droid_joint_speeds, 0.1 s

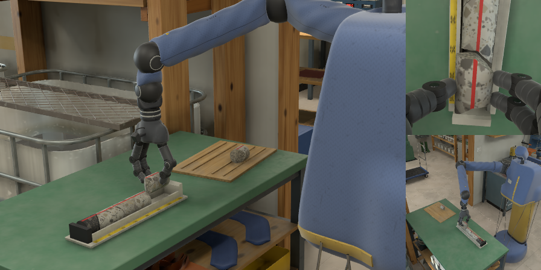R joints 102 20 -112 93 -71 11 157, 798 -33 944, -2 0 -100, 100 9 -2, 41, tips 0 -32 176, 15 32 178, -15 32 178. Torso joints 728. Base. Camera -567 1261 1644, 64 -71 -29, -75 -66 -3

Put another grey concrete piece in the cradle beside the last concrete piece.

[-0.09, 0.00, -0.01, -0.05, 0.04, -0.03, -0.04, 0.82, 0.000, 0.000, 0.000, 0.000, 0.000, 0.000, 0.000, 0.000, 0.000, 0.001, 0.000, 0.000, 0.00]
